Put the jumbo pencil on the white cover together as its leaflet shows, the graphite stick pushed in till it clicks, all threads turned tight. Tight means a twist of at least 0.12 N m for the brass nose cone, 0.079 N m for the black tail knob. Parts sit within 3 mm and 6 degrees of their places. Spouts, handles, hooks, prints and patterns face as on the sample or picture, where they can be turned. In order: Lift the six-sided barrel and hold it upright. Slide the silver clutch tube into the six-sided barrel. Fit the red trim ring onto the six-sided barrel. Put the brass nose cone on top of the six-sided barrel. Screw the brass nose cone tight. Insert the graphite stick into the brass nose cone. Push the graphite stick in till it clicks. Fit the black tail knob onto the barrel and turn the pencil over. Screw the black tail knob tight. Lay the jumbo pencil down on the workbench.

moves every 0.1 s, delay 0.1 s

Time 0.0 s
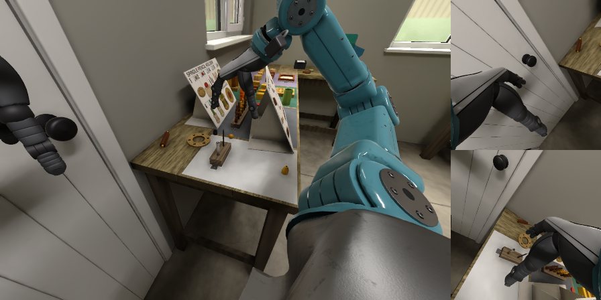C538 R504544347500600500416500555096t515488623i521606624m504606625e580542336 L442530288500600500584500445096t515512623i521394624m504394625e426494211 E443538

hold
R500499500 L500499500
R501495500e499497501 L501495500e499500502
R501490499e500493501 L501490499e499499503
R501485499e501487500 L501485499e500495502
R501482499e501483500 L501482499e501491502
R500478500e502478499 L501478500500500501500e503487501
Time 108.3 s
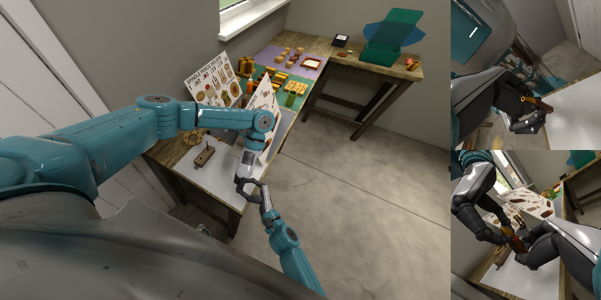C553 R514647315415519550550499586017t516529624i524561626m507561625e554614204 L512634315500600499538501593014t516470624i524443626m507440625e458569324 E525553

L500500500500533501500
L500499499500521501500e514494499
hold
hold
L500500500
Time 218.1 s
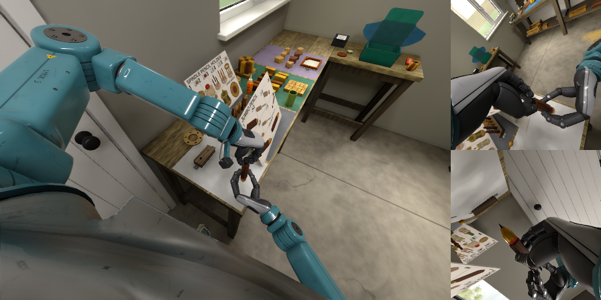C553 R515626317494478597400502495017t516529624i524562626m506562626e566613206 L516608318499600499405499468017t516473625i524443626m506438626e426538330 E525553

L500500500500536499500t501482495i499506497m500508497e508470500
Re499499500 L501499501500531500500t502480494i498509497m500508497e511480500
L501499501500529500500t501482494i498510496e506504502
L501500499500532500500m499509496e500530503
L500499499500536499500
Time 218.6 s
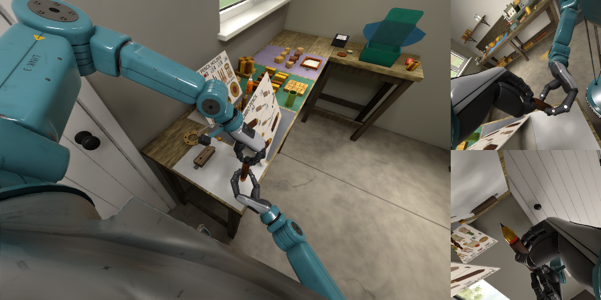C553 R515626317495478597400502495017t516529624i524562626m506561625e566613206 L516607318499600500404499527012t516468624i524442625m507440625e428529330 E525553

L499498499499539499500
L500499498499542500500
L501499498500543500500
L500499499500543500500
L499499499500544500500e537505501
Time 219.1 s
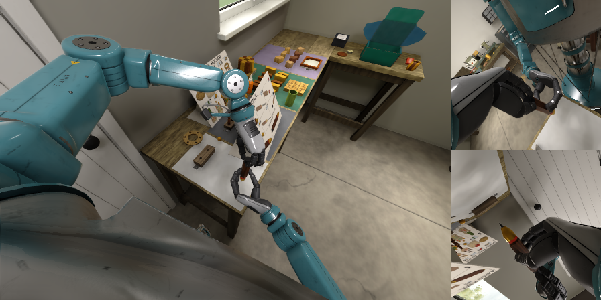C553 R515625317494478597400502495017t516529624i524562626m506561625e566613206 L515607318500600499446500584012t516468624i524443625m506440625e435542331 E525553

L499499499500544500500
L500499500500543500500
L500500500501543500500e540498497
L499499500501543500500e537490495
Rt501520493i498489496 L499499500501543500500
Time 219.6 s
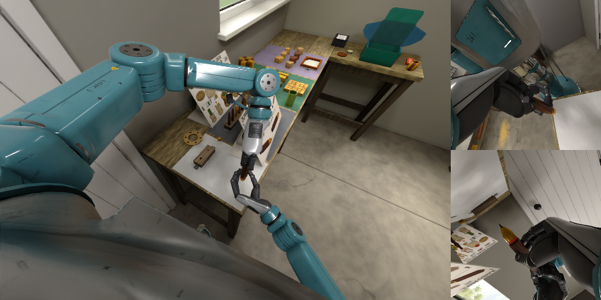C553 R515626317494478597400502495017t516529624i524562626m506561625e566613206 L515608317500600499528501596012t516468624i524443625m506440625e458544330 E525553

L499499501501540500500
L499500501501535501500e524495494
L500499501501524501500
hold
hold
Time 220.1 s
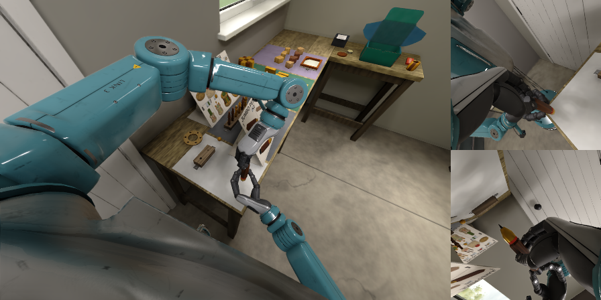C553 R515626317495478597400502495017t515529624i524562625m506562626e566613206 L515607318500600499571501571011t519468624i524442625m506441624e468542328 E525553

Lt496483495
hold
L500499500t497489497i499506498m500505498
L500499500500499500500t499497499i500501500m500501500
L500499500500496500500t500501500i500499500m500499500
L500499500500491500500i500499500m500498500
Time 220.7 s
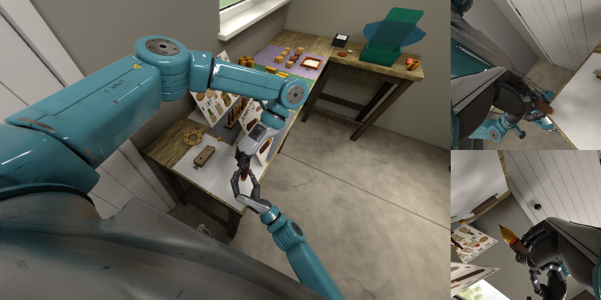C553 R515626317495478597400502495017t515529624i524562625m506562626e566613206 L515607318500600499570501571013t519469624i524442625m506441625e468542328 E525553

L500500500500484500500t500501499i500498499
L500500500500472500500t500502500m500497500
L500500500501462500500t498507500i500491500m500493500e475500507
L500500499500457500500t497510500i500488500m500489500
L501500499500457500500t497507500
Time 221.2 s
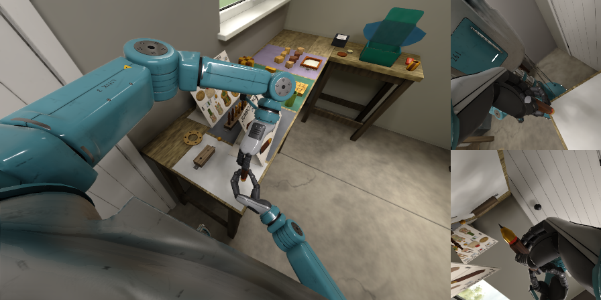C553 R515626316494478597400502495017t515529624i524561625m506561626e566613206 L515607318500600500530500595024t519474624i524435625m506435625e457543331 E525553

L501500500500464500500i500495500m501494500e468499503
L500500500500475500500t498500500
L500500500499487500500
hold
hold
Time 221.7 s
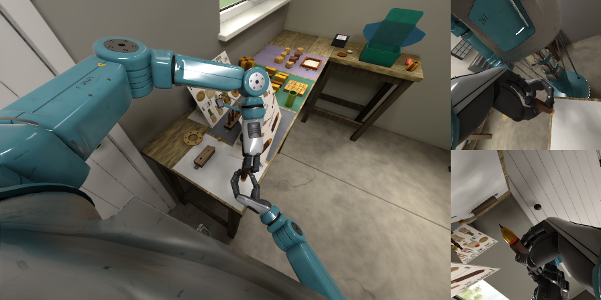C553 R515626317494478597400502495017t515529624i524561625m506561626e566613206 L515608318499600499483500599037t516479624i524427625m506427625e448544332 E525553

hold
Lt500499500
L499499500501501500500t500495500i500504500m500504500
Rm500490495 Lt500495500
Lt500495500i500504500m500504500
Lt500496500i500504500m500504500
